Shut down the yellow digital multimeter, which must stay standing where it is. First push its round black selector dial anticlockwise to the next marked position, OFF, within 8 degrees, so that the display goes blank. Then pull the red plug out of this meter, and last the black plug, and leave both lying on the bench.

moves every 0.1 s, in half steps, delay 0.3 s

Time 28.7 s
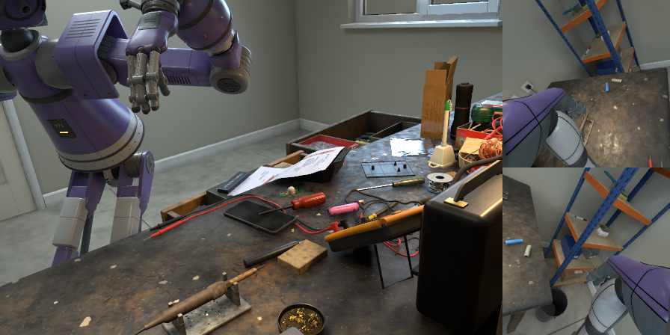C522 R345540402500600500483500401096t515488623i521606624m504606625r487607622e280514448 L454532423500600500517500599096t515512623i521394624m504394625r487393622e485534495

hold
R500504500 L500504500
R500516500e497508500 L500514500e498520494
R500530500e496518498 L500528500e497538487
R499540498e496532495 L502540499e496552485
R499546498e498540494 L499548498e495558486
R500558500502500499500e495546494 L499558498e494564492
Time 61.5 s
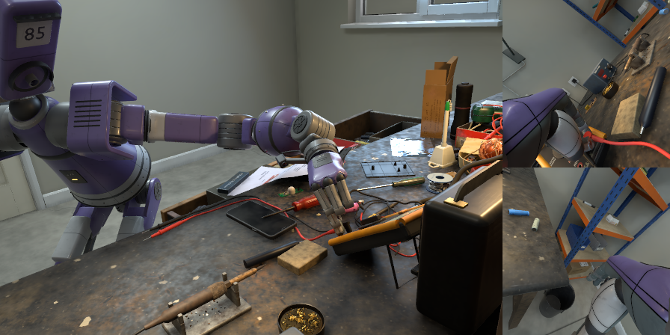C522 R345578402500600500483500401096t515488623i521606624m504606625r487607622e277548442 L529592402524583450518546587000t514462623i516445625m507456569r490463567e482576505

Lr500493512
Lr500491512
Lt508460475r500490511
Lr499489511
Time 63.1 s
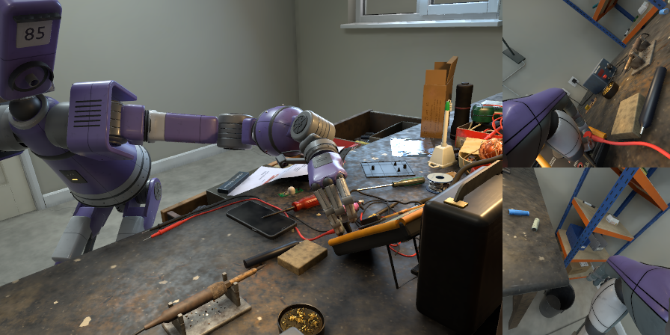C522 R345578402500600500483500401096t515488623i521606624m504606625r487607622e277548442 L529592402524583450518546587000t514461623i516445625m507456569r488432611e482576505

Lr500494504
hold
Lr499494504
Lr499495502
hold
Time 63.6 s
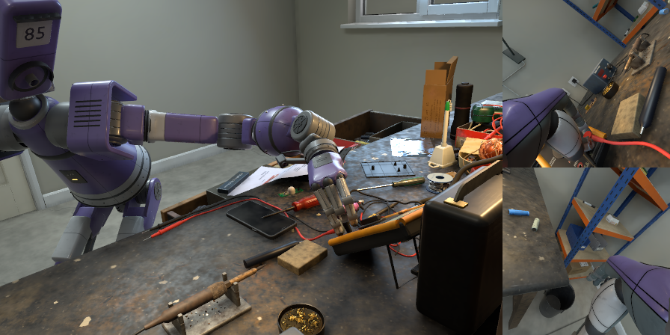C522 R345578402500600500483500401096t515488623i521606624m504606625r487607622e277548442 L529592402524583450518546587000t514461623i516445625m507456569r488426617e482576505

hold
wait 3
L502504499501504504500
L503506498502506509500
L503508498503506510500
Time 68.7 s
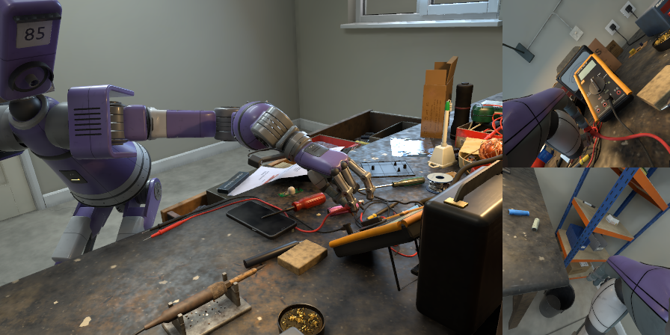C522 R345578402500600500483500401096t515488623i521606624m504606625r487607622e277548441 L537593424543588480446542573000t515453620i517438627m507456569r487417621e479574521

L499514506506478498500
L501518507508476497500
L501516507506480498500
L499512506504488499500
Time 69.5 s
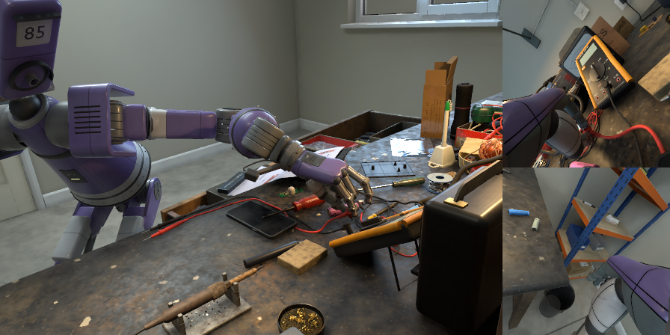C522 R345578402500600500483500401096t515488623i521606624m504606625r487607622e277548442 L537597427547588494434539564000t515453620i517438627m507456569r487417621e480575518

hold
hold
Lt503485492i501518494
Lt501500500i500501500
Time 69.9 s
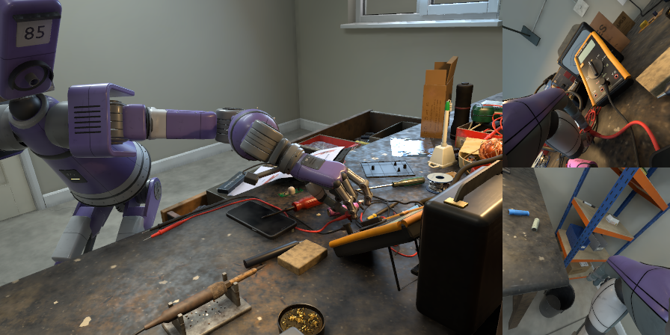C522 R345578402500600500483500401096t515488623i521606624m504606625r487607622e277548442 L537599427547588496432539563000t515453620i517438627m507456569r487417621e480575517

Lt500501500i500499500
Lt500501500i500499500
Lt500501499i500499499
Lt500503500i500498499r500505499
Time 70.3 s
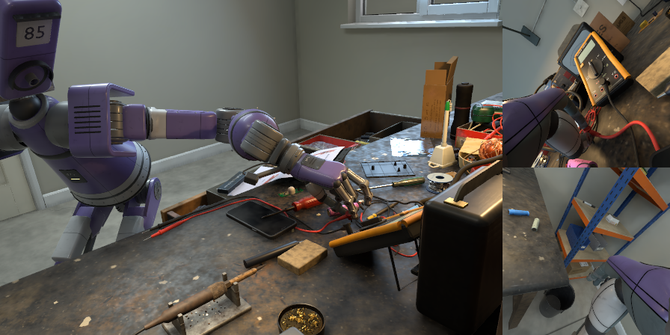C522 R345578402500600500483500401096t515488623i521606624m504606625r487607622e277548442 L537599427547588496432539563000t515454620i517437627m507456569r487417621e480575517

Lt500513503i499497499m500500503r501532481
Lt500516504i498498498m500500504r502540465
Lt500512504i498500499m500500504r503532460
Li499502499r502514470
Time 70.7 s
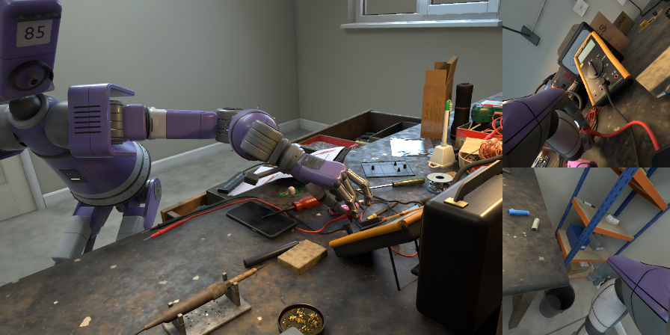C522 R345578402500600500483500401096t515488623i521606624m504606625r487607622e277548442 L537599427547588496432539563000t515456620i517434627m507456569r487418621e480575517

Lm499500502r501504480
Lt500501500r500502488
Lr500500492
Lt501502500m500500501r500500496
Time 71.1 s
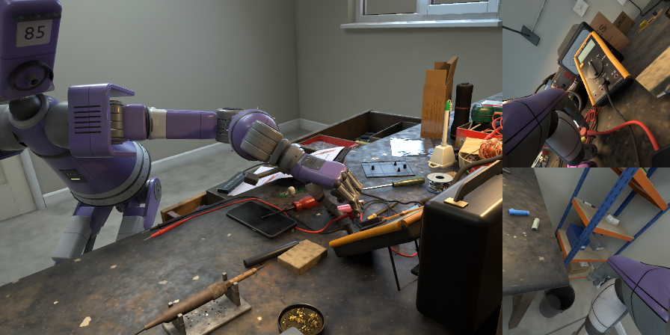C522 R345578402500600500483500401096t515488623i521606624m504606625r487607622e277548442 L537599427547588496433539563011t515470624i515433625m507457573r490459580e480575517

L500498500r500499497
L500496500
L500490500r500500499
L500484500
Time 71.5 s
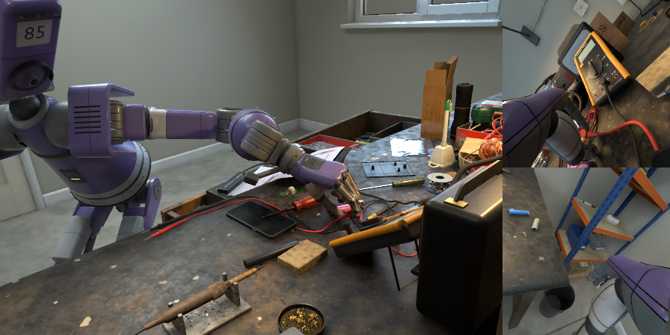C522 R345578402500600500483500401096t515488623i521606624m504606625r487607622e277548442 L537599427547588496433539563011t515471624i515434625m506457574r490460568e480575517

L499478498500502500500
L498470497502506499500e503486500
L497470492502516496500
L495478486502526493500
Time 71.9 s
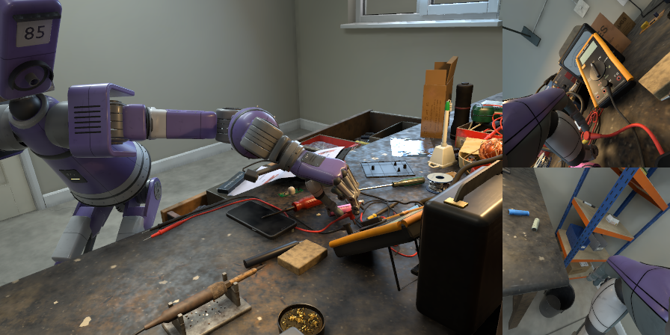C522 R345578402500600500483500401096t515488623i521606624m504606625r487607622e277548442 L537597427547588496433539563012t516472624i515434625m506457574r490460566e480574517

L496486485504534492500
L495490484504534492500
L495488484504534492500
L495488484504536492500
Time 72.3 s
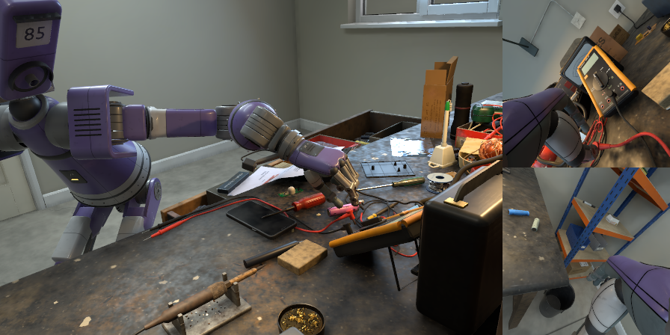C522 R345578402500600500483500401096t515488623i521606624m504606625r487607622e277548442 L537591425549587492441539571012t516472624i515434625m506457574r490460566e480572518

L495490484504536492500
L495490484504536492500
L495492484504536492500
L495494484504534492500
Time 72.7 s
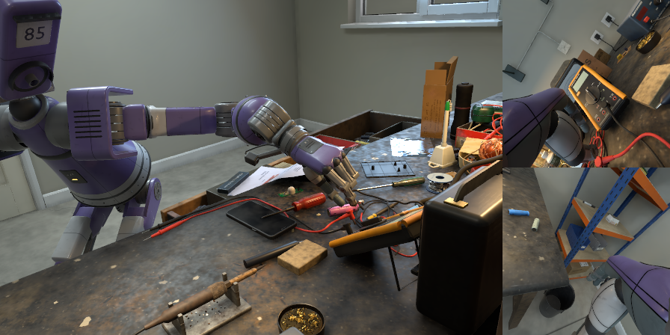C522 R345578402500600500483500401096t515488623i521606624m504606625r487607622e277548442 L536588421551584482464540584012t516472624i515434625m506457574r490460566e480571520

L495496484505534491500e504478495
L495496484505536491500e504490489
L495498484504536492500e507504479
L495502481504536492500
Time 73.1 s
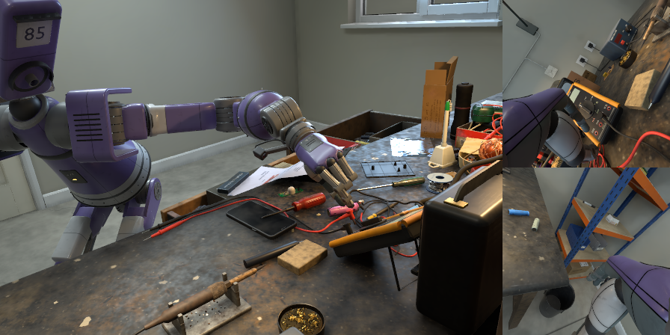C522 R345578402500600500483500401096t515488623i521606624m504606625r487607622e277548442 L534587417550582471490538592012t516472624i515434625m506457574r490460566e480567520

L497504482504536492500
L495502484504536492500
L495502484505536491500
L497502482505534491500
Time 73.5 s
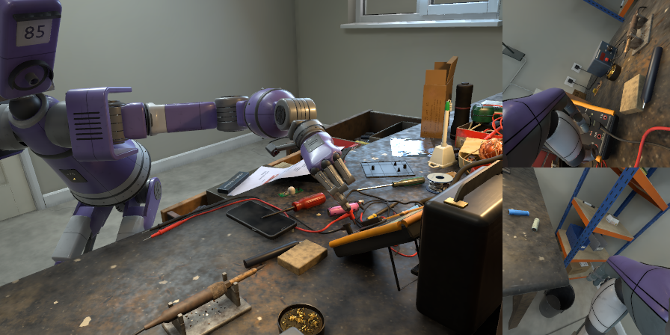C522 R345578402500600500483500401096t515488623i521606624m504606625r487607622e277548442 L533586413546580462516535592012t516472624i515434625m506457574r490460566e481567517

L497502482504532492500
L496502485502528493500
L498500491502520496500
L499500496
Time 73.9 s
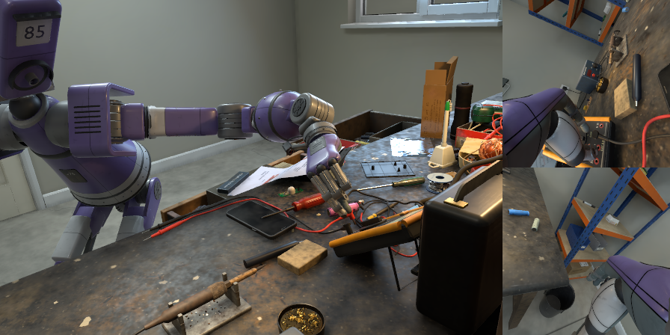C522 R345578402500600500483500401096t515488623i521606624m504606625r487607622e277548442 L532587409540579453542530586012t516472624i515434625m506457574r490460566e483570508

L500502500502502499500
hold
L500500500
L500502497
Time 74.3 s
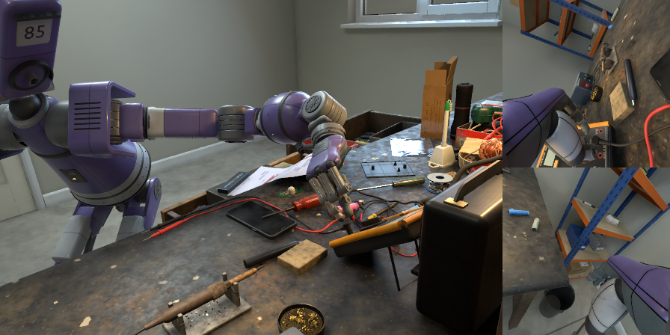C522 R345578402500600500483500401096t515488623i521606624m504606625r487607622e277548442 L532587407535578448555528579012t516472624i515434625m506457574r490460566e483570503

L502508496
L504512495502498499500
L504512492
L502514493
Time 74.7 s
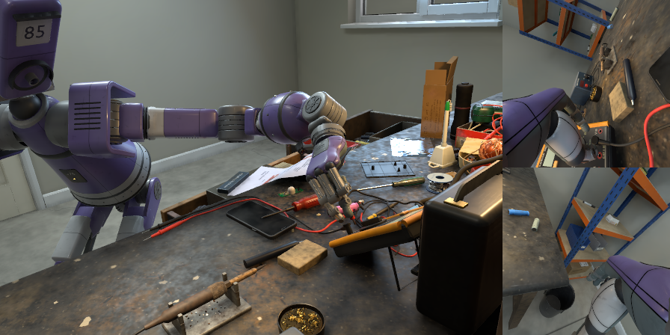C522 R345578402500600500483500401096t515488623i521606624m504606625r487607622e277548442 L532587407535578449555527579012t516472624i515434625m506457574r490460566e483570502

L504514495
L505512496
L502510496
L500506497
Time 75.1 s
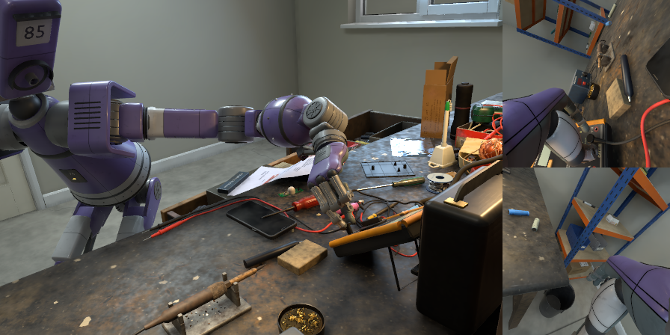C522 R345578402500600500483500401096t515488623i521606624m504606625r487607622e277548442 L532590405536579450555526580012t516472624i515434625m506457574r490460566e484570501

hold
hold
L502500499502498499500t500498500i500502500
L500500497t499495500i500504500
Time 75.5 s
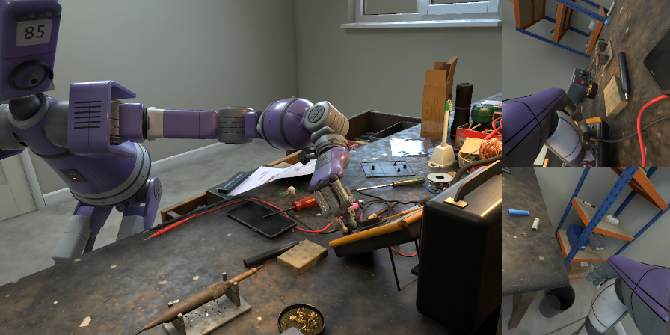C522 R345578402500600500483500401096t515488623i521606624m504606625r487607622e277548442 L533592404536579449555526580012t516472624i515434625m506457574r490460566e484570501

L498500497503498500500i500504500
L499500498t499496500i500505500
L502500499502500499500t500496500i500505500
Lt500496500i500505500
Lt500496500i500505500
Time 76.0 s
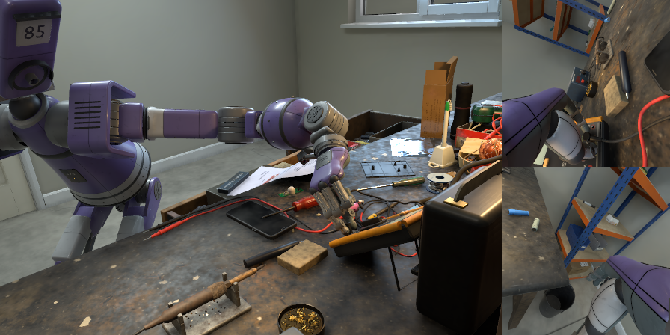C522 R345578402500600500483500401096t515488623i521606624m504606625r487607622e277548442 L533592404537579451554525581007t515469624i515437625m506457574r490460566e484570500

Lt500496500i501505500
Lt501491497i502510497m500500499
L500502500t504472487i506528486m500500497r500500497
Lt507457473i510542470
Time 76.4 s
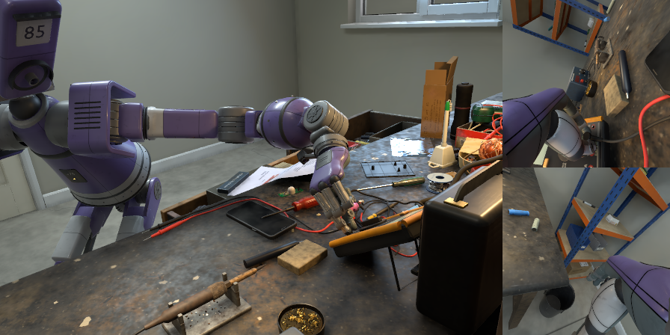C522 R345578402500600500483500401096t515488623i521606624m504606625r487607622e277548442 L533592404537579451554524581001t515465625i516441626m506457574r490460566e484570500

L497502502t508454469i511544466m500500497r500500497
L495500506t508454469i511544466m500500497r500500497
L493500508m500500497
L492500509t508458472i512547465m500500497r500500497
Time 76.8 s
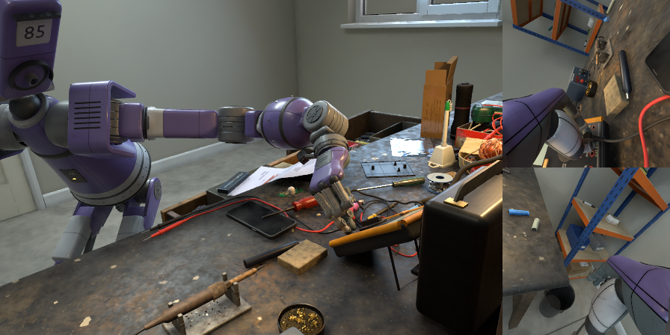C522 R345578402500600500483500401096t515488623i521606624m504606625r487607622e277548442 L533592404537579451554524581000t515462624i516445625m506457572r490460564e484570500

L490500510i512548464m500500497r500499497
L493504511t510469477i510543468m500500497e498500517
L493504508m500500497r500499497e500496513
L495504506t504508506i499495501m500500507r500501507
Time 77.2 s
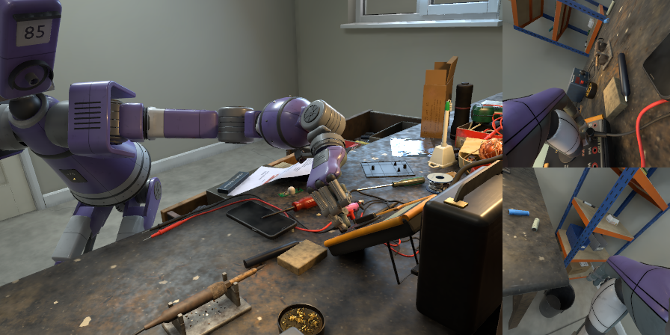C522 R345578402500600500483500401096t515488623i521606624m504606625r487607622e277548442 L531591405537579451554525581000t512449618i517445624m506456569r490460561e483570502

Lt506496500i502512495m500500506r500501507
L500504503t509477487i506528483m500500503r500500504
Lt503503502i499498500m500500503r500500503
Lt506487494i503517492m500500501r500499500
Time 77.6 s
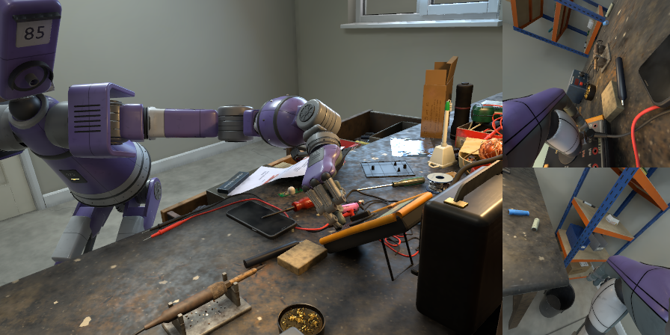C522 R345578402500600500483500401096t515488623i521606624m504606625r487607622e277548442 L530591407537579451554525581000t510450619i517446624m506456567r490459559e483570505

Lt509472483i507533480m500500498r500499498
Lt510463474i509539472m500500498r500500497
L503500500t508476485i505530482m500500498r500501499
L507498499t508505501i500500499m500500501r500501502
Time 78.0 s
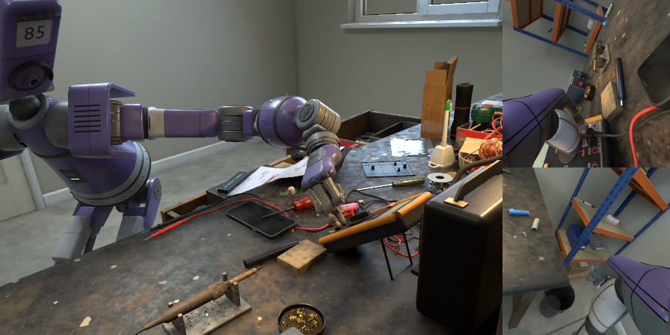C522 R345578402500600500483500401096t515488623i521606624m504606625r487607622e277548442 L530592407537579451554525581000t511453622i517444624m506457573r490460565e483570506

L506496498t505526507i496477508m500501503r500500504
Lt505526507i496476508m500501504
Li496478507m500500502
Lt507517505m500500501
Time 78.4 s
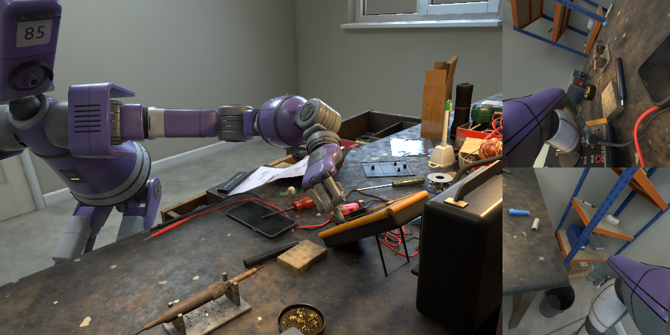C522 R345578402500600500483500401096t515488623i521606624m504606625r487607622e277548442 L530591407537579451554524581000t509445617i519459617m506455571r490460563e483570505

hold
Lt502504501
hold
Lt501503500
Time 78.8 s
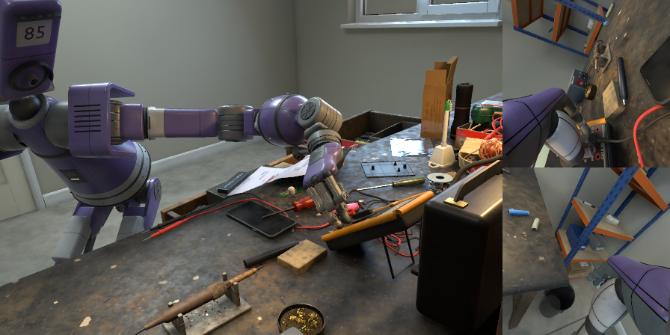C522 R345578402500600500483500401096t515488623i521606624m504606625r487607622e277548442 L530591407537579451554524581008t514469624i515436625m506456574r490460566e483570505

hold
hold
hold
hold
L500500503
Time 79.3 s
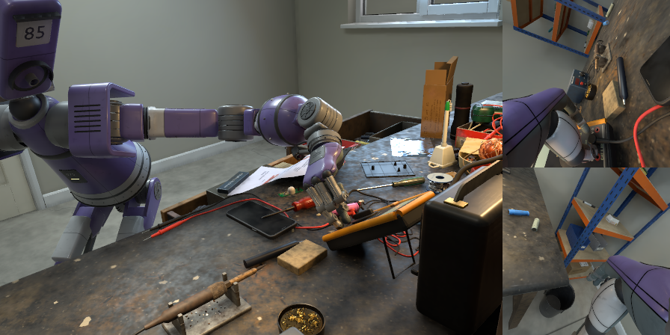C522 R345578402500600500483500401096t515488623i521606624m504606625r487607622e277548442 L531591407537579452554524581012t515472624i515435625m506456574r490460566e483570505

L498500507500498500500t501501501
L497502510500498497500t500500501
L497504510500498497500t500499500
L497504510500498497500
L496504508t500498499
L498502504500498500500
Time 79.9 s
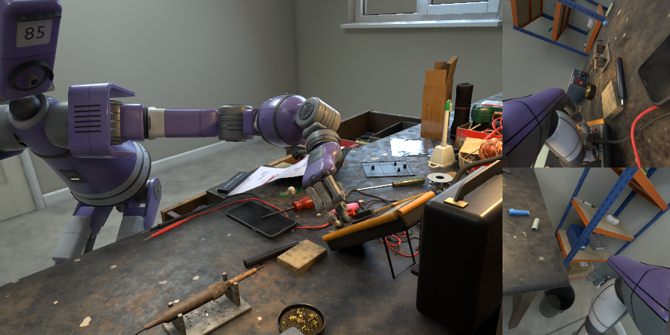C522 R345578402500600500483500401096t515488623i521606624m504606625r487607622e277548442 L530591408538579452553524581013t516474625i515435625m506456574r490460566e483570506

hold
Lt499500500
hold
Lt499499500i500503500
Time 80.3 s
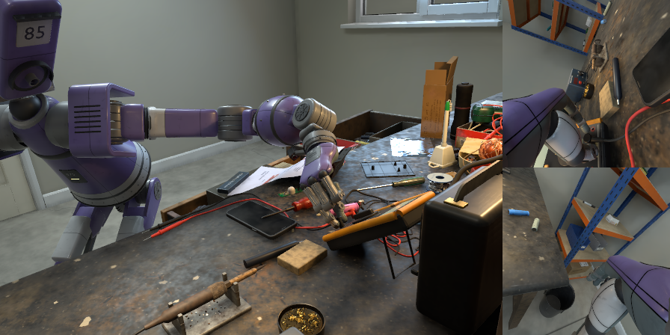C522 R345578402500600500483500401096t515488623i521606624m504606625r487607622e277548442 L530592410540579453552523582011t516472624i515435625m506456574r490460566e482571509

Lt500496500i501505500
L500502500
Lt500496500i500505500
L503502500t500496500i500505500
Li500505500
L500500500t500496500i500501500
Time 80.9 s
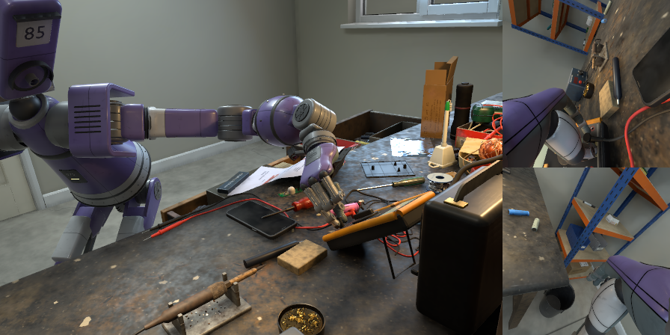C522 R345578402500600500483500401096t515488623i521606624m504606625r487607622e277548442 L530592410540579453552523582006t515469624i516439625m506456574r490460566e482571509

Lt501492498i502510497r500500499
Lt504473488i506528486m500500497r500500497
Lt505465481i508536478
Lt504473487i506528485m500500497r500500497
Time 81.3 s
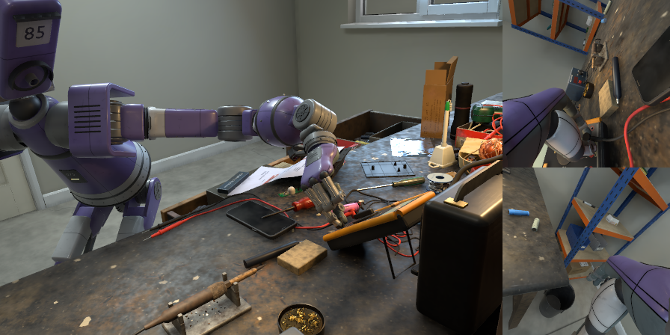C522 R345578402500600500483500401096t515488623i521606624m504606625r487607622e277548442 L530592410540579453552523582002t515466624i516442626m506456574r490460566e482571509

Lt503478491i505524489m500500497r500500497
Lm500500497
Lt503476490i505525488m500500497r500500497
Lt503475489i505526487m500500497r500499497
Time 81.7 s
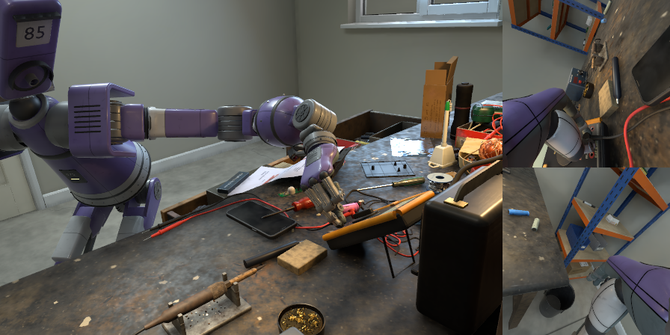C522 R345578402500600500483500401096t515488623i521606624m504606625r487607622e277548442 L530592410540579453552523582000t515463623i516445625m506456571r490459563e482571509

Lr500504504
Lm500500498r500500510
Lr499499511
Lr499498512
